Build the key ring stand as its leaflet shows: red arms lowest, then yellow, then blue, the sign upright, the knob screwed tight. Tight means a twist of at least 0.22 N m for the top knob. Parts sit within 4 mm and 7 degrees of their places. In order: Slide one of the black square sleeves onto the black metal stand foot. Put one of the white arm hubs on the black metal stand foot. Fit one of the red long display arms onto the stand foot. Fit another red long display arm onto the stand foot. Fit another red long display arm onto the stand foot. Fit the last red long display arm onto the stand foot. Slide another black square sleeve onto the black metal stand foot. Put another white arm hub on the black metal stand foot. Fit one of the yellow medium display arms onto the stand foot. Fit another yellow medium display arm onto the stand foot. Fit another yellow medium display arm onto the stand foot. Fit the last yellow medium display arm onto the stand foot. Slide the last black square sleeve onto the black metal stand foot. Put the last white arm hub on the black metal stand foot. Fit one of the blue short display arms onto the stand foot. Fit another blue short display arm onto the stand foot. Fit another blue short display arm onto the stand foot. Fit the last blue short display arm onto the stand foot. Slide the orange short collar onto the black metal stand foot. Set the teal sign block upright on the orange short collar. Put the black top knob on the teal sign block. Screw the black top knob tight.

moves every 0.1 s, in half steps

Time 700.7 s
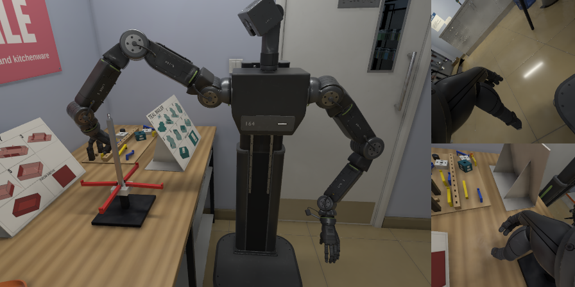C524 R383609481457590509573529562036t513515604i519563605m505563605r492534555l482533550e433511482 L614718456500600500509500600081t513510603i518411604m503410605r489410602l476412586e653610489

R504502503498498500500
hold
hold
hold
R502500502
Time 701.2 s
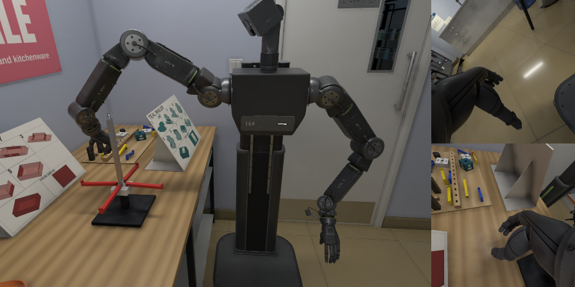C524 R383609481457590508572529563036t513515604i519563605m505563605r492534555l482533550e433511482 L614718456500600500509500600081t513510603i518411604m503410605r489410602l476412586e653610489

R502510502e502510492 L502510500e500510500
R502526502e502526492 L502526500e500528500
R502544500e501544494 L500546500e498544500
R502556500e498556498 L500558500e496556501
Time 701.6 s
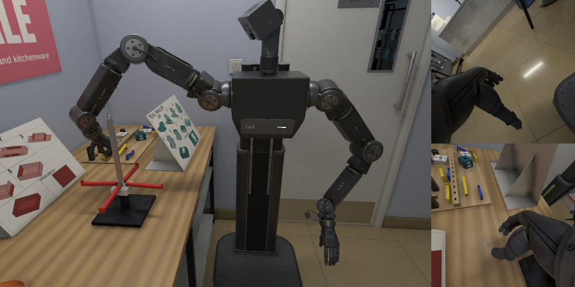C524 R383614481458590508572529563036t513515604i519563605m505563605r492534555l482533550e433515482 L614723456500600500509500600081t513510603i518411604m503410605r489410602l476412586e653614489

R502560500e498560500 L500562502e496560501
R500554500e500556500 L502556500e500556500
R500540500e504546501 L502542500e506544499
hold
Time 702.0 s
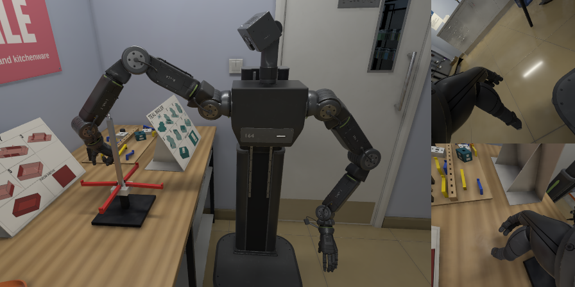C524 R383622481458590508572529563036t513515604i519563605m505563605r492534555l482533550e433523482 L614731456500600500509500600081t513510603i518411604m503410605r489410602l476412586e653623489

hold
hold
L500502502
hold
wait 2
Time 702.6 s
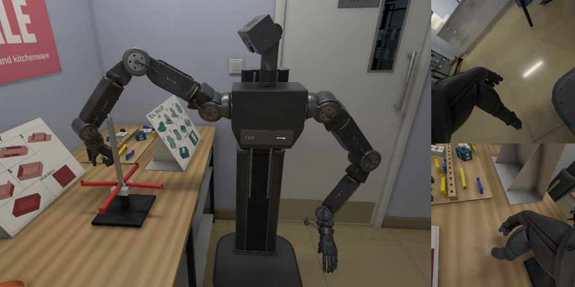C524 R383623481457590508572529563036t513515604i519563605m505563605r492534555l482533550e433525482 L614732456500600500509500600081t513510603i518411604m503410605r489410602l476412586e653624489

R495494513506496501500
R486490528512492502500
R475484542519484506500
R469482553525478507500
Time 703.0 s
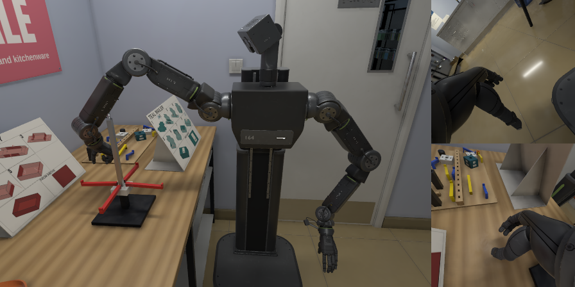C524 R381621486456589511568526568036t513515604i519563605m505563605r492534555l482533550e433525481 L614732456500600500509500600081t513510603i518411604m503410605r489410602l476412586e653624489

R465480562529472510500
R464480570532470513500
R462482576531466516500
R459482582531464516500
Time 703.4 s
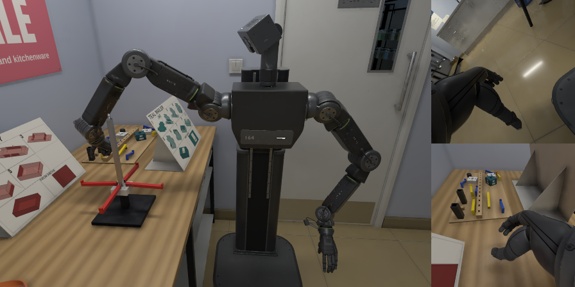C524 R374618497447583518554517582036t513515604i519563605m505563605r492534555l482533550e434525477 L614732456500600500509500600081t513510603i518411604m503410605r489410602l476412586e653624489

R454486589529462518500
R448488596529462518500
R442492605527462518500
R435494611525462519500
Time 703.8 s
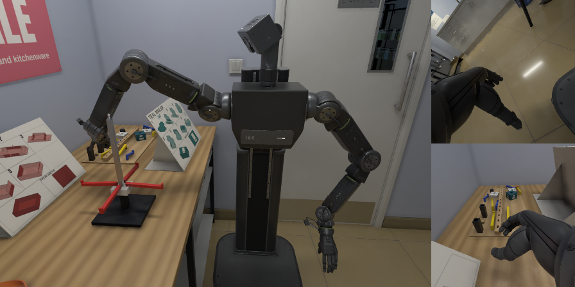C524 R365617513436575518535507594036t513515604i519563605m505564605r492534555l482533550e434527473 L614732456500600500509500600081t513510603i518411604m503410605r489410602l476412586e653624489

R431500613521462518500
R429504608518466520500
R436508595513470517500e465582491
R443514578509476516500e467570514
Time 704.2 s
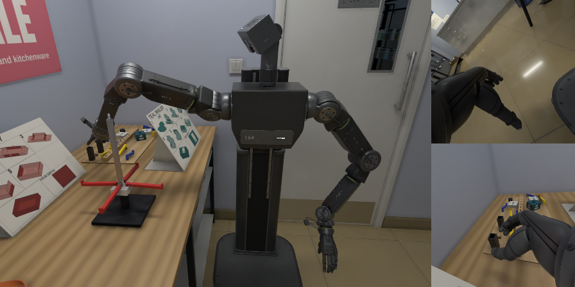C524 R354617529426566512516500599036t513515604i519563605m505564605r492534555l482533550e429538470 L614732456500600500509500600081t513510603i518411604m503410605r489410602l476412586e653624489

R454516556504482513500
R464516538502486513500
R478512520
hold
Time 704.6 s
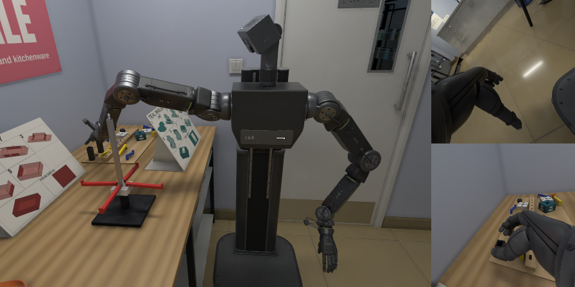C524 R348620535422562507509500600036t513515604i519563605m505564605r492534555l482533550e425545474 L614732456500600500509500600081t513510603i518411604m503410605r489410602l476412586e653624489

hold
hold
hold
hold
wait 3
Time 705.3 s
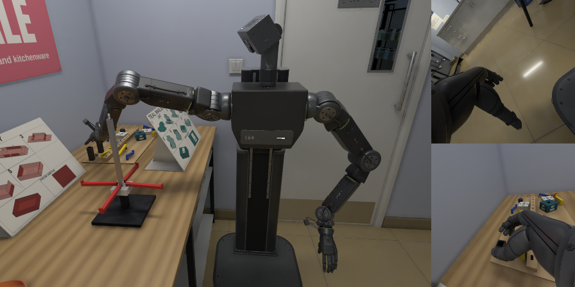C524 R348620535422562507509500600036t513515604i519563605m505564605r492534555l482533550e425545475 L614732456500600500509500600081t513510603i518411604m503410605r489410602l476412586e653624489

R496508507
R491518515
R488528518500498500500
R488534518
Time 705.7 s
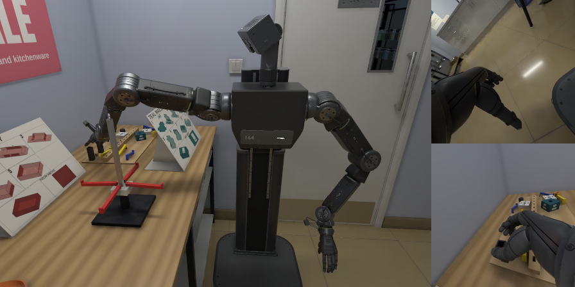C524 R346623537422562507508499600036t513515604i519563605m505564605r492534555l482533550e424548477 L614732456500600500509500600081t513510603i518411604m503410605r489410602l476412586e653624489

R491538513
R496542509
R499538506
R502532502
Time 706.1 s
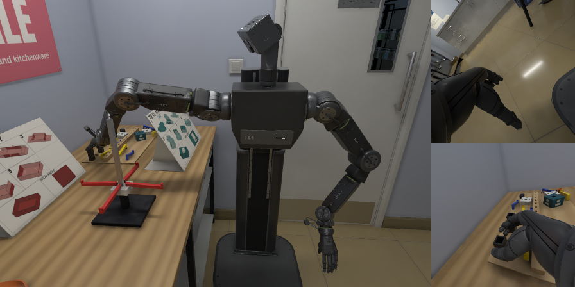C524 R345630538422562507508500600036t513515604i519563605m505564605r492534555l482533550e422552482 L614732456500600500509500600081t513510603i518411604m503410605r489410602l476412586e653624489

R502522500
hold
hold
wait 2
Rt500506500i498495500m498494500
